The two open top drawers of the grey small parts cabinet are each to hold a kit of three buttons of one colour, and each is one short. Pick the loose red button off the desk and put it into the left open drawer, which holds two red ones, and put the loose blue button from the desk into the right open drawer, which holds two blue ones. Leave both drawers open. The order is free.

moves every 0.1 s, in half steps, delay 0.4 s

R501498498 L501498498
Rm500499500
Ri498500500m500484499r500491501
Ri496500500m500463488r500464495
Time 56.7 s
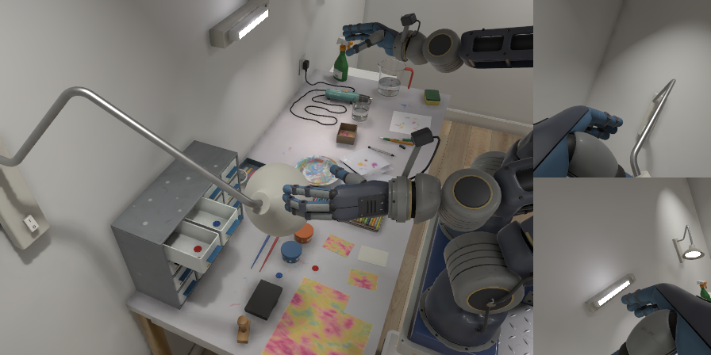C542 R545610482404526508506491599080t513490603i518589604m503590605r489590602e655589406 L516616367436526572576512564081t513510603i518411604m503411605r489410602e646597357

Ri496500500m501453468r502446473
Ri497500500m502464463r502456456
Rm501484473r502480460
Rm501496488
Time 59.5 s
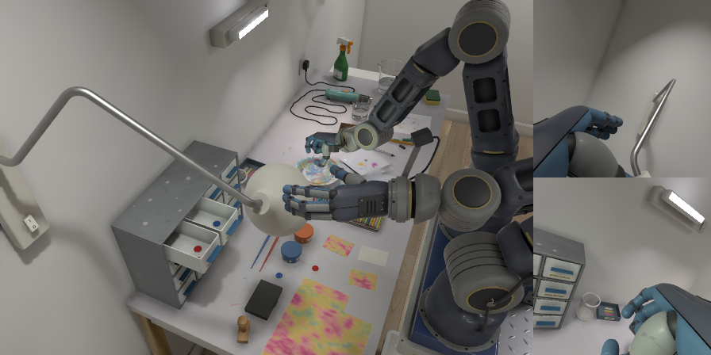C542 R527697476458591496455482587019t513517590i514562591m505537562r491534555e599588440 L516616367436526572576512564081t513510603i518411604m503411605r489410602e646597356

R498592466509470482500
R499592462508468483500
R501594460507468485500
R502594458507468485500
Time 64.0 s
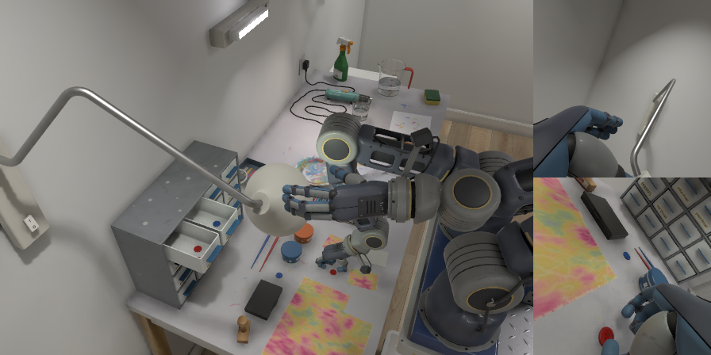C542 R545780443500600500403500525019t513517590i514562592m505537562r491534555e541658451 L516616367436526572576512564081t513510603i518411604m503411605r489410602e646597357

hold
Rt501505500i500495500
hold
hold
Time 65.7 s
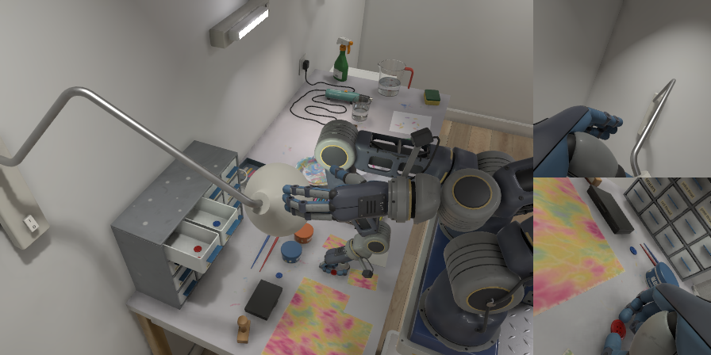C542 R546783443500600500403500525009t514523590i515554591m505537561r491534554e540663452 L516616367436526572576512564081t513510603i518411604m503411605r489410602e646597357

Rm500500497r500500498
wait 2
R501500498r500501499
R501492498
R500486497
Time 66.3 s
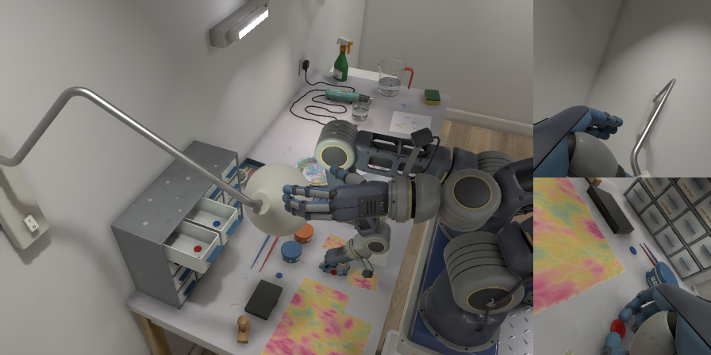C542 R546783443500600500403500525009t515524590i515554591m505537556r491534551e540664452 L516616367436526572576512564081t513510603i518411604m503411605r489410602e646597357

R497478498m500501500r500501499
R494468498502500504500
R489458494501500508500
R479444489504498518500
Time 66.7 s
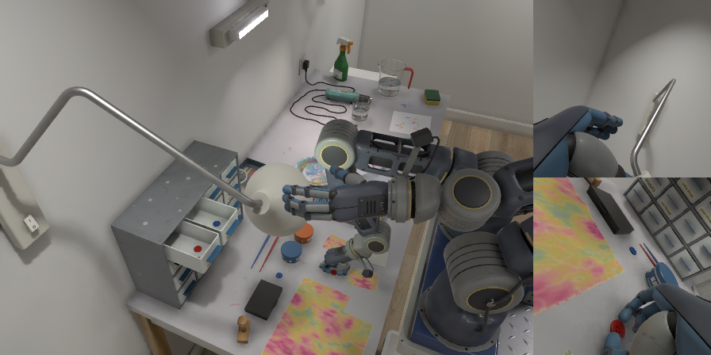C542 R546783443500600500403500525009t515524590i515554591m505537554r491534549e540663452 L516616367436526572576512564081t513510603i518411604m503411605r489410602e646597357

R471432485506498528500
R465428483508496532500
R458430483507496533500
R447428480505496529500
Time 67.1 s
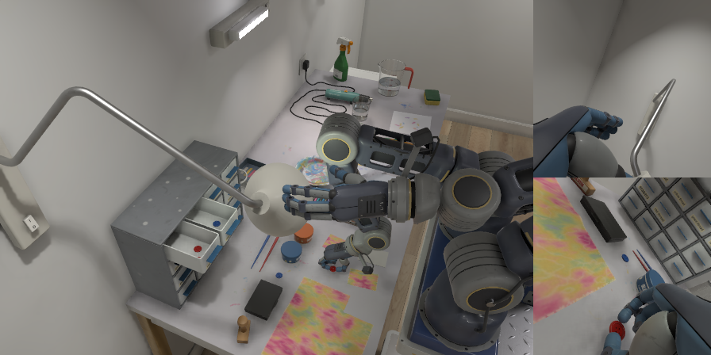C542 R545778443498600501403498525009t515524590i515553592m505538554r491535548e541657451 L516616367436526572576512564081t513510603i518411604m503411605r489410602e646597356

R440424476503494522500
R436422476502492514500
R431422475501492506500
R427424474499490502500
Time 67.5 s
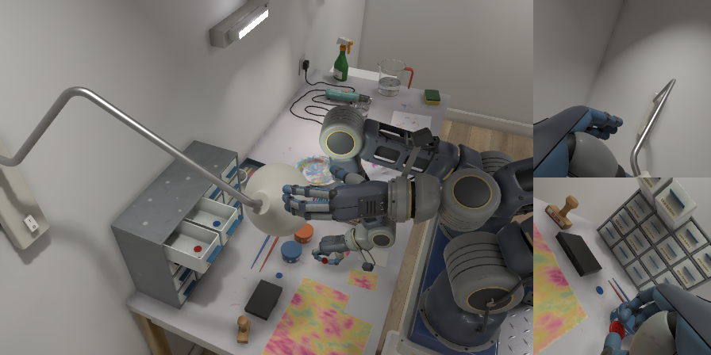C542 R537763440479598505405478522009t515524590i515553592m505538554r491536548e542650447 L516616367436526572576512564081t513510603i518411604m503411605r489410602e646597357

R426426475497490500500
R424428474497490500500
R424428474499490502500
R421430475500490500500
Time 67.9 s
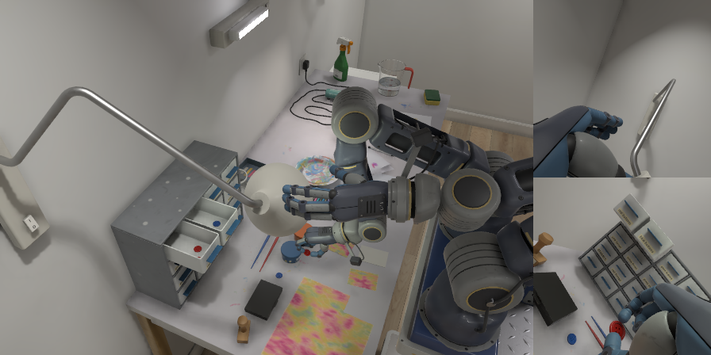C542 R521745434465593505408464516009t515524590i515553592m505538554r491536548e547632441 L516616367436526572576512564081t513510603i518411604m503411605r489410602e646597357

R418432475498490499500
R417436477497490500500
R416438478499490502500
R413442478500490500500
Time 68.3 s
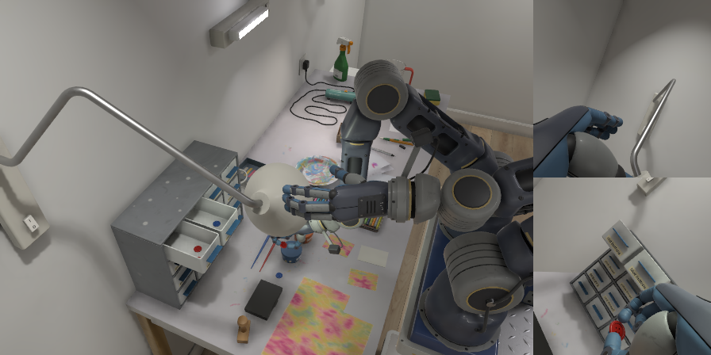C542 R504729429464593501407464510009t515524590i515553592m505538554r491536548e557616437 L516616367436526572576512564081t513510603i518411604m503411605r489410602e646597357

R410444479498492499500
R406450481498494499500
R405458482500494497500
R404472487500496497500
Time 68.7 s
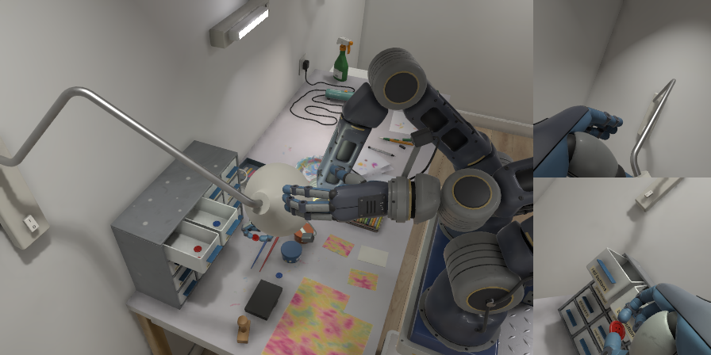C542 R488717424464593498407464504009t515524590i515553592m505538554r491536548e563609435 L516616367436526572576512564081t513510603i518411604m503411605r489410602e646597357

R409482490500498497500
R429494493
R452502496
R478504499
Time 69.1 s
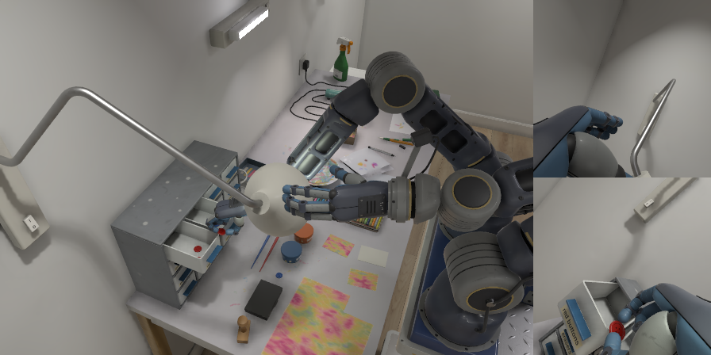C542 R467706420466594495406466499009t515524590i515553592m505538554r491536548e561612433 L516616367436526572576512564081t513510603i518411604m503411605r489410602e646597357

hold
R502498501
hold
R503500500
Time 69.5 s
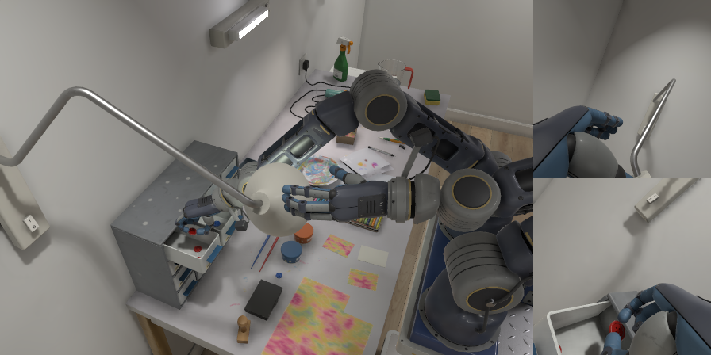C542 R450704418468595494405468497009t515524590i515553592m505538554r491536548e553620431 L516616367436526572576512564081t513510603i518411604m503411605r489410602e646597357

R501512498498500499500
R498526499500500497500
R494542498500500493500
R494552495500498493500
R495556496500500493500
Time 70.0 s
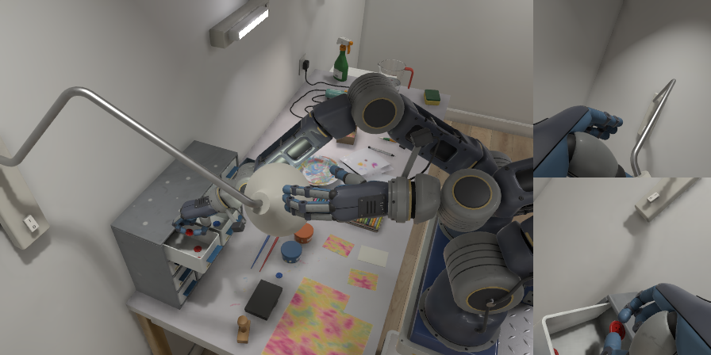C542 R448704418468594494405467497009t515524590i515553592m505538554r491536548e553621431 L516616367436526572576512564081t513510603i518411604m503411605r489410602e646597356

R497552498500500493500
R498538496499500494500
R497524498500500497500t500502499i500496498 L503498500
R498510499t500501500i500499500
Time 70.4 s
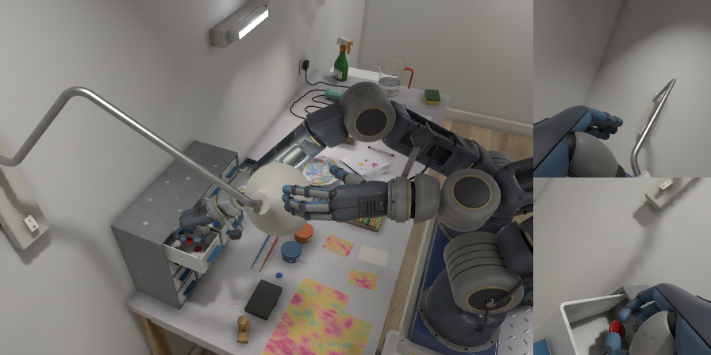C542 R447712418471596494404471497009t515524590i515553592m505538554r491536548e549627431 L516616367436526572576512564081t513510603i518411604m503411605r489410602e646597357

Rt500499500i500501500
R503498500t500496500i500504500
Rt500495500i500505500
Rt499497500i499505500m500499503r500499503
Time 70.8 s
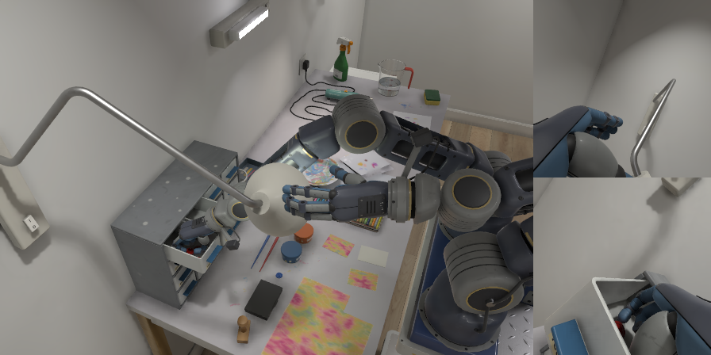C542 R446722417476597494403476497009t515524590i515553592m505538554r491536548e545633430 L516616367436526572576512564081t513510603i518411604m503411605r489410602e646597356

Rm500499505r500499504
Rm500499506r500499505
Rm500500505r500499504
Rr500499503
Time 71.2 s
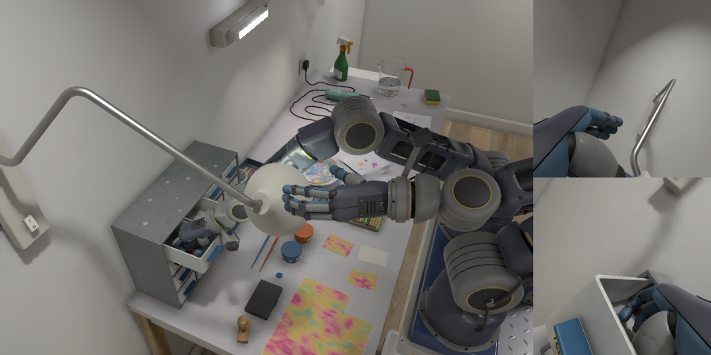C542 R445723417476597494403476497012t515521590i515555592m505538554r491536548e545634430 L516616367436526572576512564081t513510603i518411604m503411605r489410602e646597356

hold
Rm500500501
hold
R503496500
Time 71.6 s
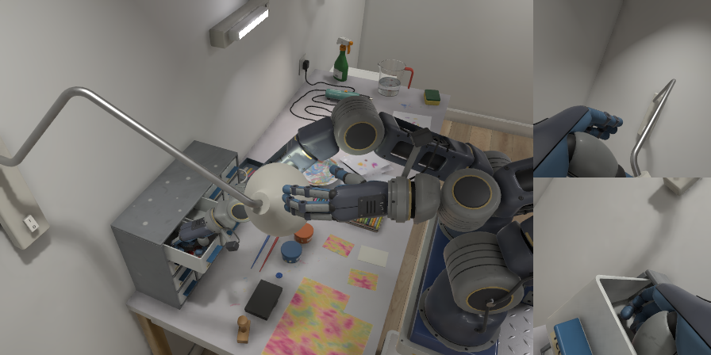C542 R445723417476597494403476497016t514519591i514559592m505536560r491534553e545634430 L516616367436526572576512564081t513510603i518411604m503411605r489410602e646597356

R506480499
R508458499500500503500
R511440499500500507500
R516432499500500507500
R528434499501500506500
R542444497t500498500i500502500
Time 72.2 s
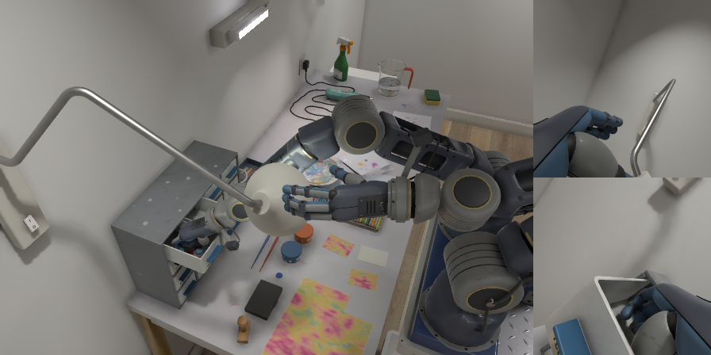C542 R446722417476597494403476497016t514519591i514559592m505537562r491533555e546632430 L516616367436526572576512564081t513510603i518411604m503411605r489410602e646597356

R560466501500500503500
R573486503499502504500t500498500
R584504506501504506500
R592518508502504507500
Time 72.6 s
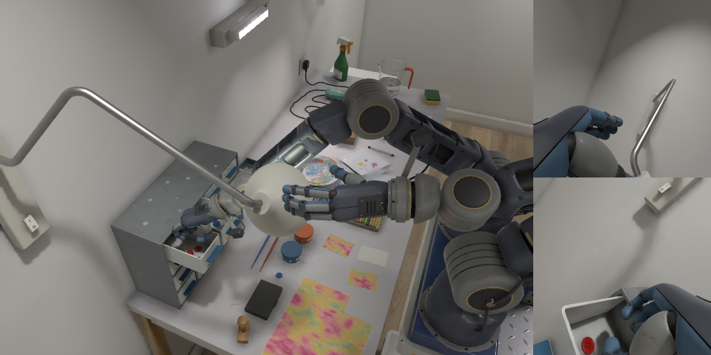C542 R449708417471596494404471497016t514519591i514559592m505537562r491533555e552622430 L516616367436526572576512564081t513510603i518411604m503411605r489410602e646597356

R596532513501506506500
R592544518501506506500
R586554523502508504500
R580564527502508501500
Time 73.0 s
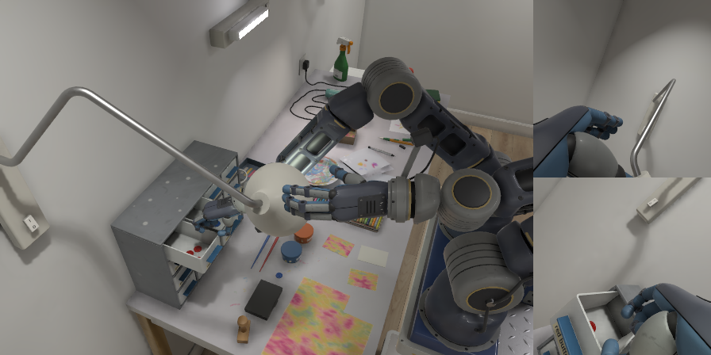C542 R464705418468595495405468498019t514517590i514561592m505537562r491533555e560612431 L516616367436526572576512564081t513510603i518411604m503411605r489410602e646597357

R572572531501508498500
R563576533503510500500
R554582534503510500500
R546586535502510497500
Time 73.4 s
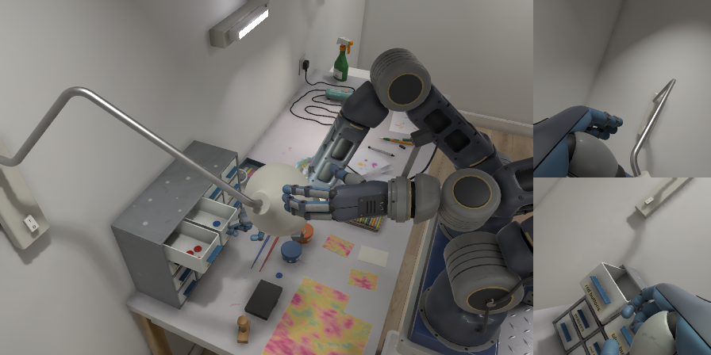C542 R483714421464593498407464502019t514517590i514561592m505537562r491533555e563609432 L516616367436526572576512564081t513510603i518411604m503411605r489410602e646597356

R536588538500508487500
R526588538498508476500
R517584533499506469500
R511580529498504466500
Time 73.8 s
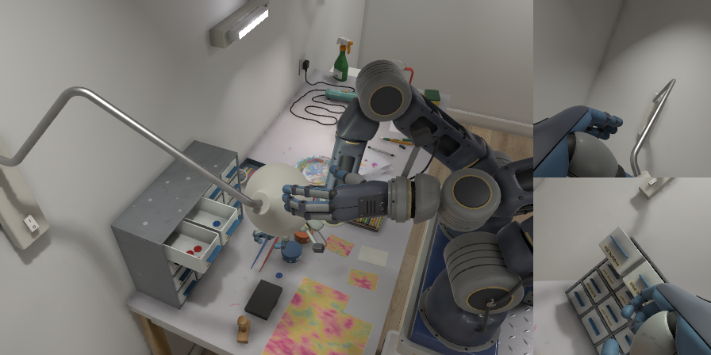C542 R496728428464593501407464508019t514517590i514561592m505537562r491533555e555618435 L516616367436526572576512564081t513510603i518411604m503411605r489410602e646597356

R506580525497504468500
R504580521496504472500
R503566512496502482500
R501544506
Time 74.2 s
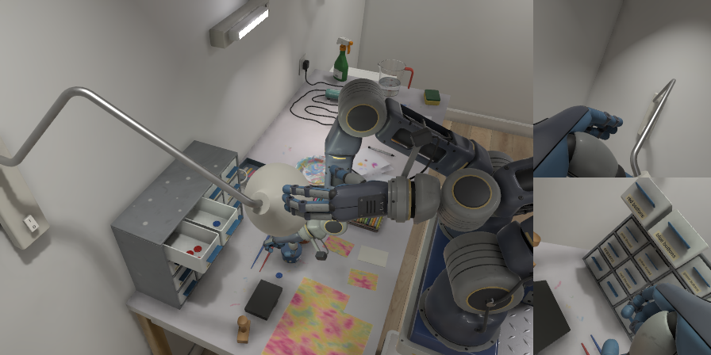C542 R503750437479598503403479514019t514517590i514561592m505537562r491533555e548630440 L516616367436526572576512564081t513510603i518411604m503411605r489410602e646597356

R502522501500500497500
hold
hold
hold
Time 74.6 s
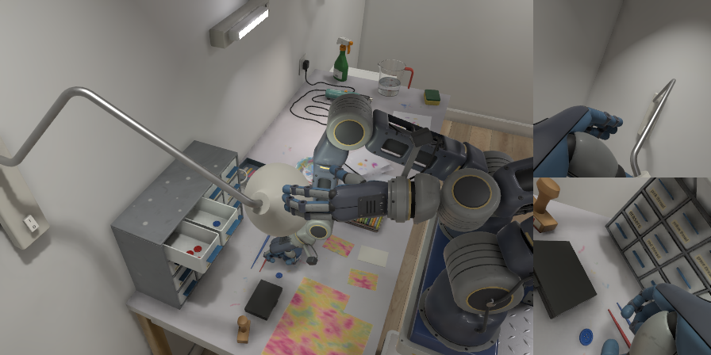C542 R505767441499600500401499516019t514517590i514561592m505537562r491533555e544641443 L516616367436526572576512564081t513510603i518411604m503411605r489410602e646597356

R498508499
R497520498
R498534496
R500540497
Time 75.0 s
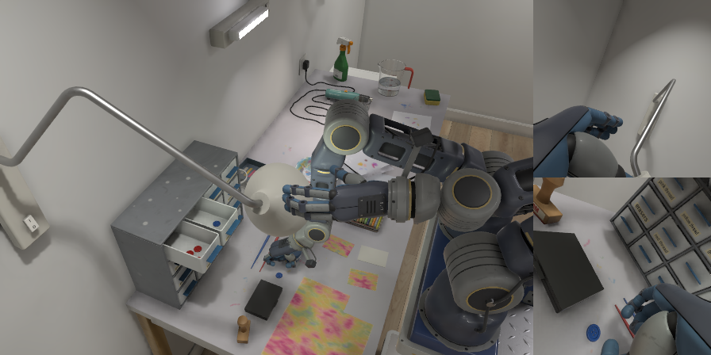C542 R505770441501600500401501516019t514517590i514561592m505537562r491533555e543644443 L516616367436526572576512564081t513510603i518411604m503411605r489410602e646597356

R501542498
R501536498
R501526498
R501516498
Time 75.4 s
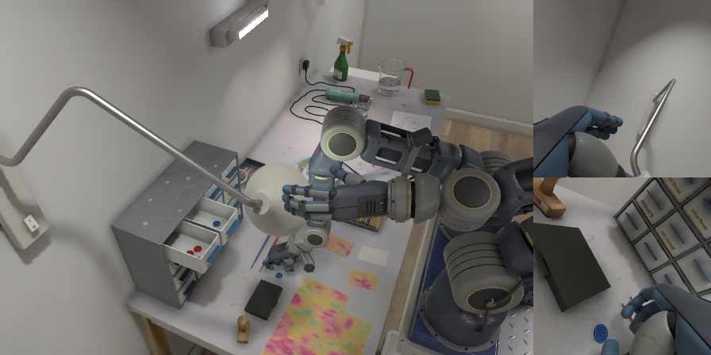C542 R504776441501600500401501516019t514517590i514561592m505537562r491533555e541648443 L516616367436526572576512564081t513510603i518411604m503411605r489410602e646597357

hold
R504508498i499502501
hold
Ri499503502
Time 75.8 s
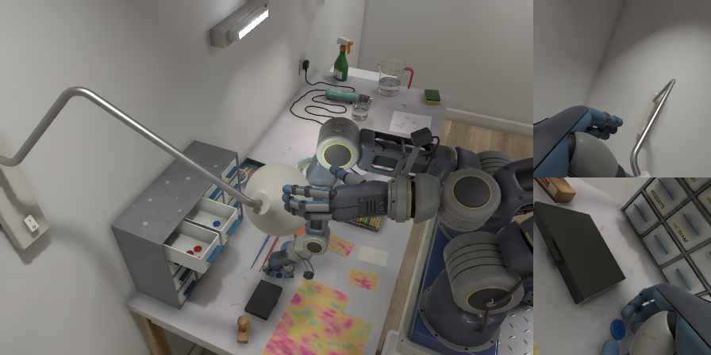C542 R504783441500600500401500516018t514517590i514560591m505537562r491533555e539656443 L516616367436526572576512564081t513510603i518411604m503411605r489410602e646597356

Rt501504501i500497502
R504504498
Rt501504501
R506504499t500503500i500496501
Rt500503500i500496501
Ri500496501
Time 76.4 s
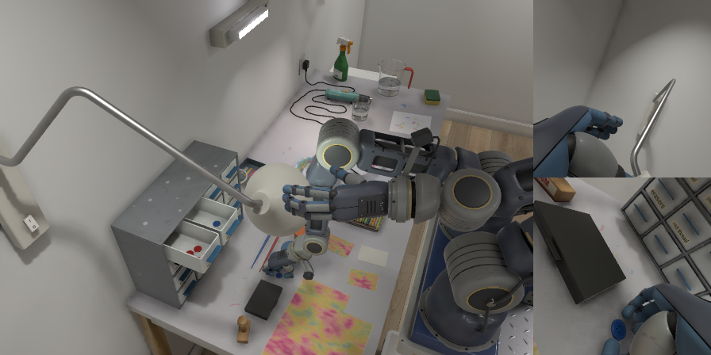C542 R503783441500600500401500516018t514518590i514560590m505537562r491533555e539656443 L516616367436526572576512564081t513510603i518411604m503411605r489410602e646597357

Rt500497500i500496501
Ri500496501
Rt500501500i500500501
Rt500504499i500499499m500500498r500501498
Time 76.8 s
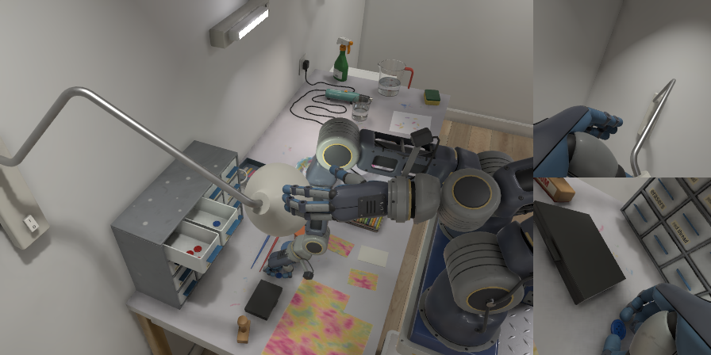C542 R503783441500600500401500516011t514522590i515555591m505537562r491533555e539656443 L516616367436526572576512564081t513510603i518411604m503411605r489410602e646597357

R507504498m500500497r500500497
R504504498t500504500i500497500
Rm500500497r500500498
Rt500502500m500500497r500500498
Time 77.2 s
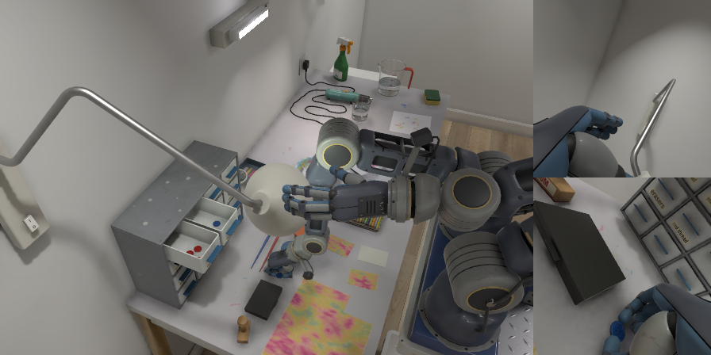C542 R503783441500600500401500516011t514521590i515553591m505537562r491533555e539656443 L516616367436526572576512564081t513510603i518411604m503411605r489410602e646597357

R504506498
Rm500500497r500500498
hold
hold
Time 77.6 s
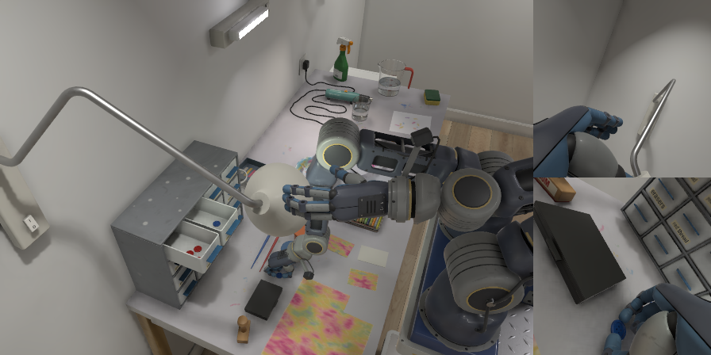C542 R504783441500600500401500516009t514523590i515554591m505537559r491534552e539656443 L516616367436526572576512564081t513510603i518411604m503411605r489410602e646597357

R504498498m500501499r500501499
R504492498
R503486500t501503499i501495498
R503478500t501504499r500501499
R504470498500500503500i501495498
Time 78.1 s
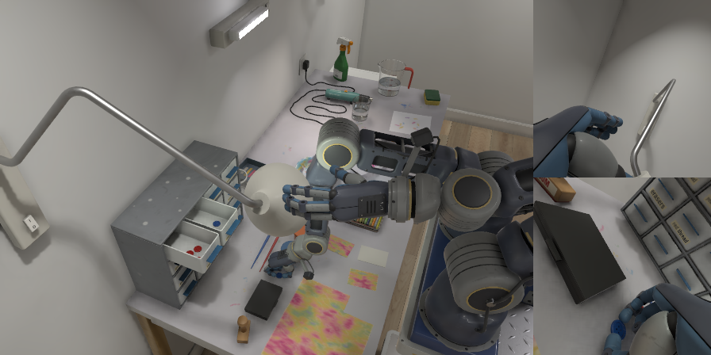C542 R504783441500600500401500516009t514523590i515554591m505537555r491534549e539656443 L516616367436526572576512564081t513510603i518411604m503411605r489410602e646597357

R502458497501500508500t500504498
R505442494502500517500
R507426490503498525500
R507420488504496531500
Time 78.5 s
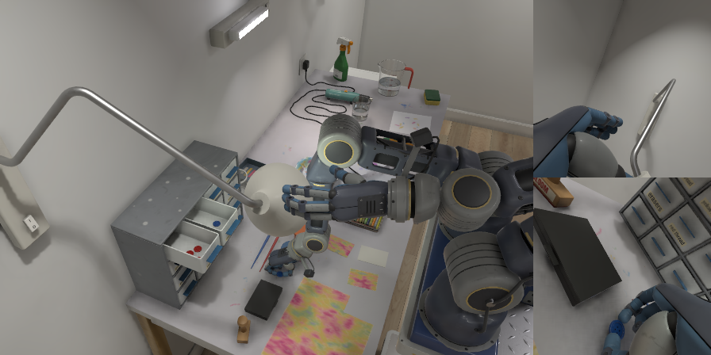C542 R504780441500600500401500516009t515523591i515553591m505538555r491535548e540653443 L516616367436526572576512564081t513510603i518411604m503411605r489410602e646597356

R504420488504496534500
R503414487504496531500
R501406486502494527500
R494400485501492516500
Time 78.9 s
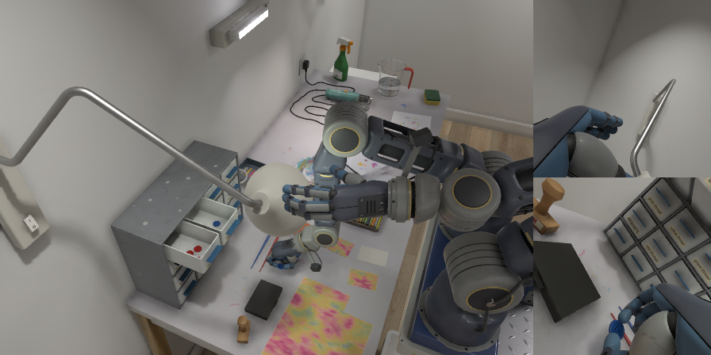C542 R504769439489599502402489516009t515523591i515553592m505538555r491536548e542645442 L516616367436526572576512564081t513510603i518411604m503411605r489410602e646597356

R487398487498492506500
R479398489497492500500
R469400491497490500500
R456404494497490500500
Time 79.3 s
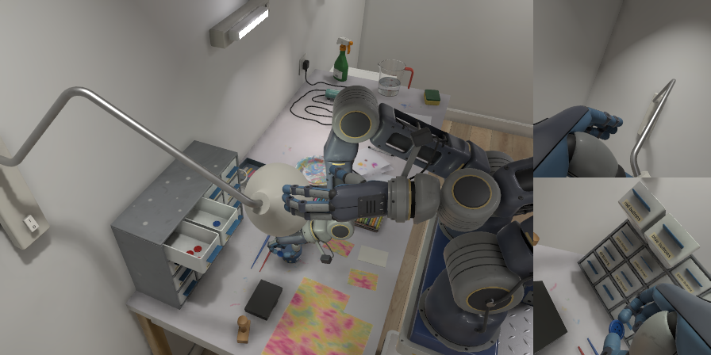C542 R504747436465594503407465511009t515523591i515553592m505538555r491536548e546634442 L516616367436526572576512564081t513510603i518411604m503411605r489410602e646597356

R448410498498492499500
R439420501498492499500
R428428505498492499500
R416440511498492499500
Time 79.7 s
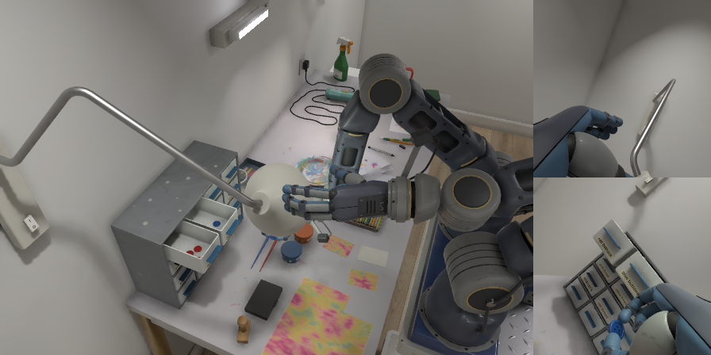C542 R497725434464593499407464505009t515523591i515553592m505538555r491536548e558615440 L516616367436526572576512564081t513510603i518411604m503411605r489410602e646597357

R411452514500494497500
R411470517500496497500
R415482515498496499500
R433494512498498499500
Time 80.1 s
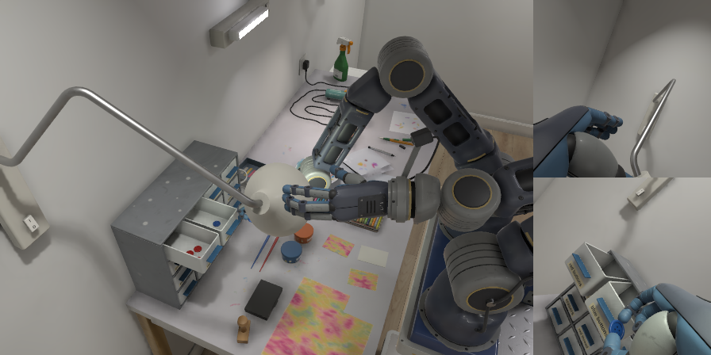C542 R483709435465594496406465500009t515523591i515553592m505538555r491536548e567606441 L516616367436526572576512564081t513510603i518411604m503411605r489410602e646597357

R457502507
R479502501
hold
hold
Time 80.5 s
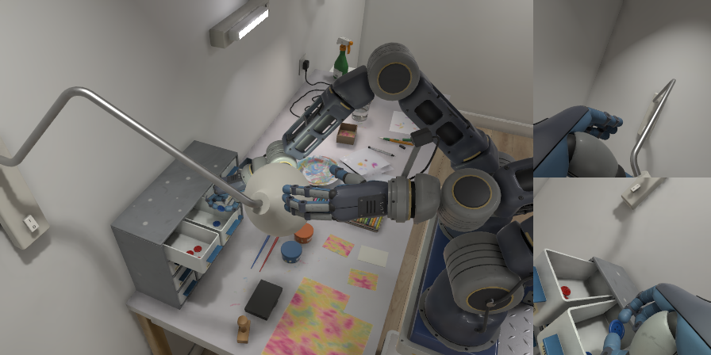C542 R464703438468594494405467497009t515523591i515553592m505538555r491536548e563611446 L516616367436526572576512564081t513510603i518411604m503411605r489410602e646597357

hold
R500512500501500498500
R496528499501500496500
R493544500499500494500
R492554501500500493500
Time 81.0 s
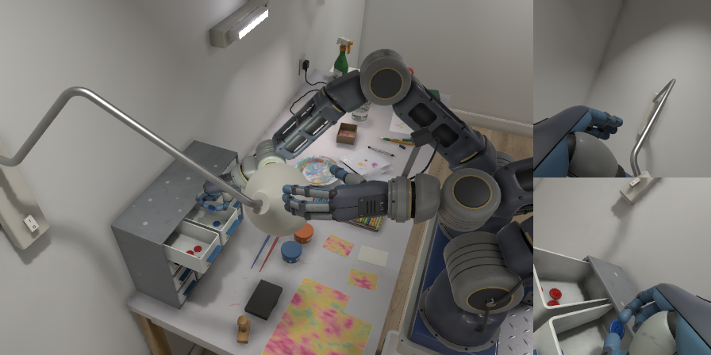C542 R459704439468595494405468497009t515523591i515553592m505538555r491536548e560615448 L516616367436526572576512564081t513510603i518411604m503411605r489410602e646597356

R492556501500500493500t499504498
R493550500500500493500
R494538501
R496526499500500497500t500503499i501496499
